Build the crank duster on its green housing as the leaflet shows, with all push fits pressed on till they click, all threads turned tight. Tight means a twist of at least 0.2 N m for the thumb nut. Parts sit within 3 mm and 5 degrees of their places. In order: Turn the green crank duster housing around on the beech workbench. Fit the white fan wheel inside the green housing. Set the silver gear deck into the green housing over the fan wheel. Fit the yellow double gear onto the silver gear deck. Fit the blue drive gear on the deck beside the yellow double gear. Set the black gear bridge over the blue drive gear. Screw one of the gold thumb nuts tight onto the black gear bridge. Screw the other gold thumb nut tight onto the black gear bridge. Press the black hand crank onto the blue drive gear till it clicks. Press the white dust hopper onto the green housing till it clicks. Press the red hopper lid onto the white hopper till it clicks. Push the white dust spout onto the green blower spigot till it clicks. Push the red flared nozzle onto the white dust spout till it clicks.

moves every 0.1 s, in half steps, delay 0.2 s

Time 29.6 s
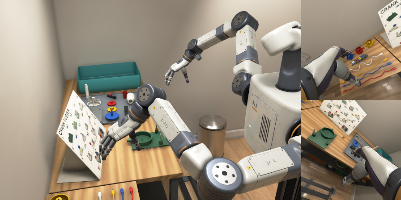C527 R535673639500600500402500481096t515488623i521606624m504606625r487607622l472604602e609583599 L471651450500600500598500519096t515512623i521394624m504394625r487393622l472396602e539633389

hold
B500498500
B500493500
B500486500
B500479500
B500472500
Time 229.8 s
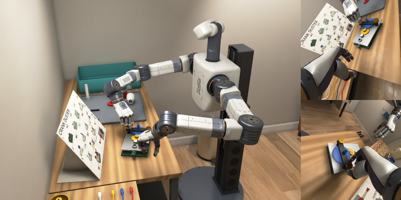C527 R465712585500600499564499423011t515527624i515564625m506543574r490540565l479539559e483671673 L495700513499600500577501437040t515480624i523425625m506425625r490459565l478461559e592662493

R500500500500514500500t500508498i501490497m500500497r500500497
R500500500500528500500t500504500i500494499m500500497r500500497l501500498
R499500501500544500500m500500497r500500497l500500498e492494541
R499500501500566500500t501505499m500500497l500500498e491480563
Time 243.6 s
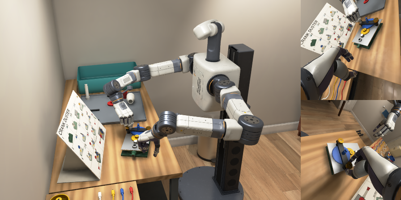C527 R465712585501600499563499422012t515527625i515564626m507543574r490540566l478539560e483671674 L494700513499600500577501437040t515480624i523425625m506425625r490459565l478461559e592662493

R499502501500554500500t501514496i502486495m500500497
R499500501501576501500m500500497r500500497e491474563
R499500501500588500500m500500497r500500497l501500498
R500500503500586500500m500500497r500500497l501500498e496450551
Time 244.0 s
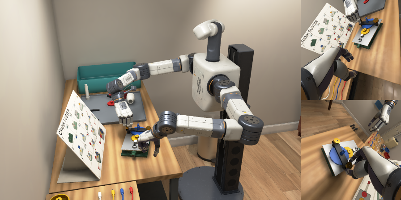C527 R465712585500600500536500407010t515528624i515563626m507543572r490540563l479539557e482669683 L494700513499600500577501437040t515480624i523425625m506425625r490459565l478461559e592662493

R500500503500580500500m500500497r500500497l500500498
R499500501500580500500m500500497r500500497l500500498e499480513
R500500500499584501500e501514496 Le501498499
R500500500499590501500t502511498m500500497r500501498l500501498
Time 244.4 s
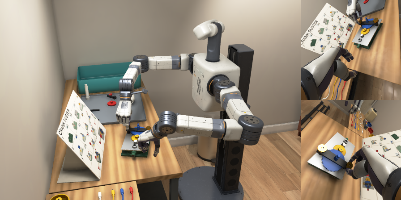C527 R465712585500600500475500403010t515529624i515564626m507543568r490540560l479539555e481661690 L494700513500600500577501437040t515480624i523425625m506425625r490459565l478461559e592662493

R500500500500598500500
R500500500503604500500
R500500500501610501500m500501498r499501498l500501498
R500500500501612501500
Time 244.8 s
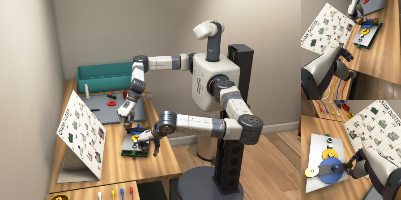C527 R465712585501600499420500441010t515529624i515564626m507543565r491541558l479540553e482662682 L494700513500600500577500437040t515480624i523425625m506425625r490459565l478461559e592662493

R500500500501612501500e522500400
R501500499503612500500t502512497m500501499r500502499l500501500
R503500500503612500500e535494398
R503500500503610500500t502511497i502489497e542486402
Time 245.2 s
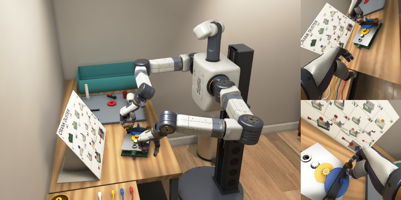C527 R464712585500600499402500518011t515528625i515563625m507544563r490541556l478541551e486663662 L494700513500600500577500437040t515480624i523425625m506425625r490459565l478461559e592662493

R503500500503582500500t501504499i501495499r500499500
R501500499500546500500t500499500i500501500m500499501l500499500e521498460 Le500500500
R501500499500516500500t500497500i499502500
R501500499500496500500t500495500i499504499
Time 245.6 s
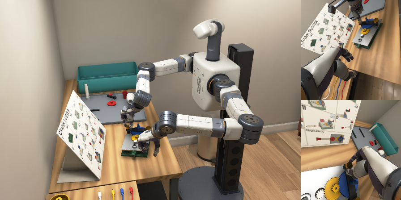C527 R465712585500600500434500575012t514528624i515564626m507545563r490542556l478542551e492661647 L495701513500600500577500437040t515480624i523425625m506425625r490459565l478461559e592661493

R501500501501476499500t501495500i500505499m500500502r500500503l501499502
R500500500500460500500t500498500i500505499m500499507r500499504l501498503
R500500500500434500500i500502500m500498507r500499507l501499505e475480550
R499500501500408500500t500501500m499499507
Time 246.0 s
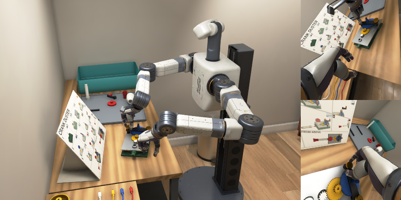C527 R465712585500600500429500570019t515523624i515569625m507544565r490541557l478541552e491660650 L494700513500600500577501437040t515480624i523425625m506425625r490459565l478461559e592662493

R500500503500394500500m499501504r500500503l500500502
R500498500499390499500m500500502r500500502l500500502e468510599
R500500500499390499500m500501502r500500502
R499500501500390500500r500500502
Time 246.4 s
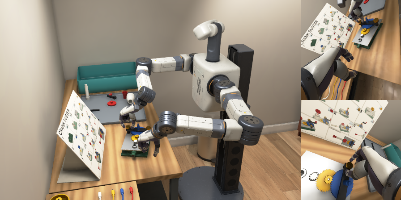C527 R465712585499600500400499510018t515523624i515571625m506543572r490540563l478540556e484658668 L494700513499600500577501437040t515480624i523425625m506425625r490459565l478461559e592663493

R499500501500394500500r500500502l500500502
R500500500499396499500e494510571 Le500498500
R499500499499404499500
R497500500499412499500l501500501
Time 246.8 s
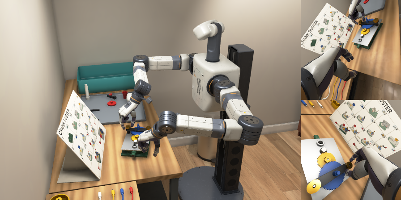C527 R465712585500600501424500435018t515523624i515571625m506543574r490540566l478539559e482661686 L494700513499600500577501437040t515480624i523425625m506425625r490459565l478461559e592662493

R499502499499418499500
R499500499499418499500
R497500500499418499500
R500500500500416500500
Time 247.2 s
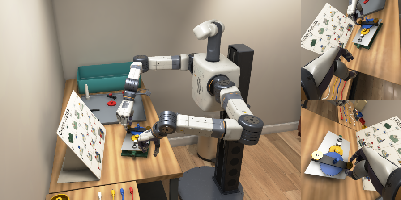C527 R465712585500600500479500402018t515523624i515571625m506543574r490540566l479539560e482665690 L494700513499600500577501437040t515480624i523425625m506425625r490459565l478461559e592662493

R500502500500408500500
R500500500500406500500t500505500i500496500
R501500499497430500500e508502436
R501500499499460501500t500505500i500495500
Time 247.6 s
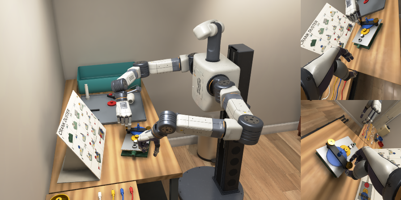C527 R465712585501600500541500409018t515523624i515570625m506543574r490540566l479539560e483671678 L494700513500600500577500437040t515480624i523425625m506425625r490459565l478461559e592662493

R499500501501484501500t501500500i500495500
Rt500499500i500495500
R500500500500500500500t500502499i500498499
Rt500508498i501494498m500500499r500500499l500500499
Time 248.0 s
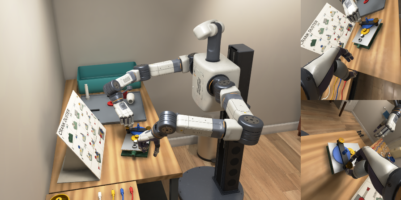C527 R465712585501600500564500423013t515527625i515566626m506544574r490540566l479539560e484671673 L494700513499600500577500437040t515480624i523425625m506425625r490459565l478461559e592662493

Ri501494498m500500497r500500497l500500497
R500500500500506500500
R500500500500514500500i501493499m500500497r500500497l501500497
R500500500500528500500t501507499m500500497r500500497l501500498
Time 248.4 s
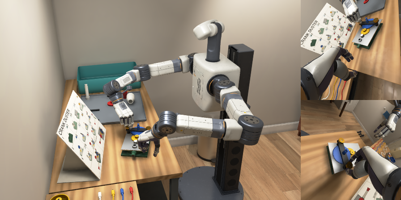C527 R465712585500600500564499423011t515528624i515565625m506544572r490540564l479540558e483671673 L494700513500600500577501437040t515480624i523425625m506425625r490459565l478461559e592662493

R500500500500542500500i501493498m500500497r500500497l500500498
R500500500500564500500m500500497r500500497l500500498e491480560
R499500501500582500500t502508498m500500497r500500497l500500498
R499500501500588500500t502509498m500500497l500501498e495454558
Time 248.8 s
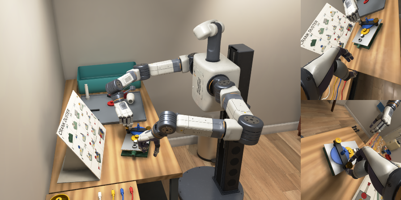C527 R465712585500600500543500410011t514528624i516564625m506544569r490540561l479540555e482670682 L494700513499600500577501437040t515480624i523425625m506425625r490459565l478461559e592662493

R500500500500584500500t502509498i501491498m500500497r500501498l500501498
R500500500500580500500t501509497i501490497m500500497l500501498e499462518
R501500499500582500500i501489497m500501498r500501498e500500503 Le499500499
R500500500500586500500t501510497l500501499e499518486 Le501500501
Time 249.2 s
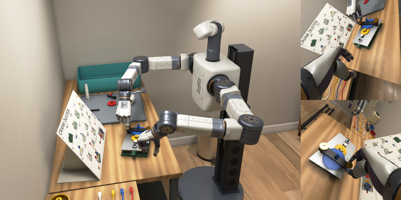C527 R465712585500600500482500402010t515529624i515565625m507544565r490541558l479541553e481661690 L495700513499600500577501437040t515480624i523425625m506425625r490459565l478461559e592662493

R500500500500592500500t502511498i502488497m500501499r499501499l500501499
R500500500500604500500
R499498499500610500500r499502499
R499500499500610500500t501511497e512494410
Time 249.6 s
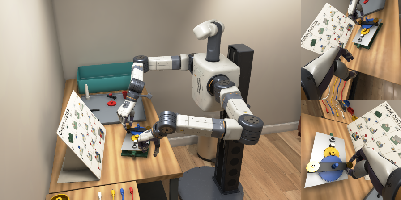C527 R465712585500600500426500433010t515529624i515565625m507545563r490541557l478542551e482662684 L494700513500600500577500437040t515480624i523425625m506425625r490459565l478461559e592662493

R499500499501610501500
R500500500501612501500
R501500499501612499500e533498397
R500500500501612499500e540484398 Le500498500
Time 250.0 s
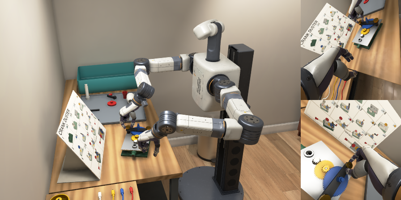C527 R465712585500600499400500507011t515528624i516564625m507545563r490543556l478542551e485663664 L495700513500600500577500437040t515480624i523425625m506425625r490459565l478461559e592662493

R500500500503600500500t502508498i501493498e539488414
R501500499503566500500t501501500i500499500
R500500500500532500500t500498500i500502500e515496473 Le500502500
R501500501500506500500t500496500i500503500
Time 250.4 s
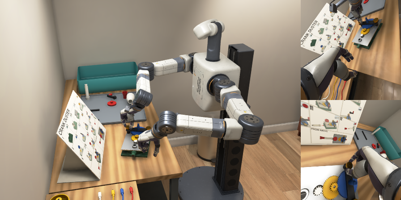C527 R465712585499600500432499573011t514528624i516565625m507545563r490543556l478542551e492661647 L495700513500600500577500437040t515480624i523425625m506425625r490459565l478461559e592662493

R501500501500486500500t501496500i500503500
R500500500501468499500
R499500499500448500500i500501500m500499503r500499502l500499501
R500500500499420499500m500499507r501497503l501497503
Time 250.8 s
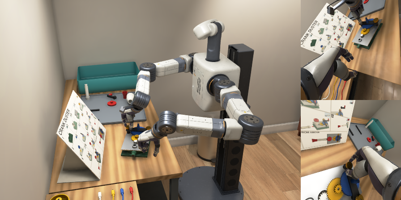C527 R465712585499600500432499573017t515524624i516568625m507545563r490543556l478542551e491660649 L495700513499600500577501437040t515480624i523425625m506425625r490459565l478461559e592662493

R500500503499398499500i500501500m500498507r500498506l500499504
R500500503500390500500m500499507r500499504l500499503
R500500500500388500500m500500502l500501504e472508597
R500500500500390500500m500500502r500500502l501499504
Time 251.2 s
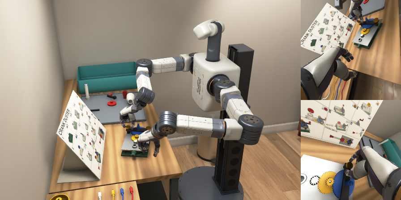C527 R465712585500600500402500520017t515524624i516569625m507543569r490540560l478540554e485658666 L494700513499600500577501437040t515480624i523425625m506425625r490459565l478461559e592662493

R500500500499392499500m500500502r500500502l501499504
R500500500499396499500r500500502e492510580 Le501500501
R500500500499400499500m500500502r500500502
R499500499499408499500m500501501r500500502
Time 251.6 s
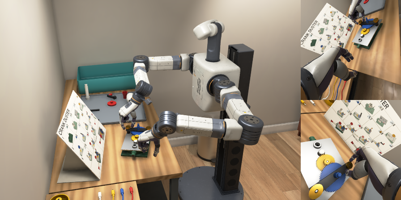C527 R465712585500600500418500443017t515524624i516570625m507543573r490540563l479539559e482660685 L494700513499600500577501437040t515480624i523425625m506425625r490459565l478461559e592662493

R499500499499414499500r500500502
R497500500499418499500
R497500500499418499500
R499500499499418499500
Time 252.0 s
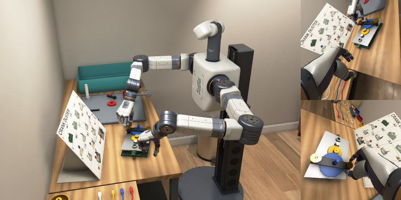C527 R465712585500600500472500404018t515524624i516570625m507544574r490540566l479539559e482665690 L494700513499600500577501437040t515480624i523425625m506425625r490459565l478461559e592662493

R499500499500412500500
R500500500500404500500
R501500499499416501500t500505500i500495500e509506429
R501500499499446501500
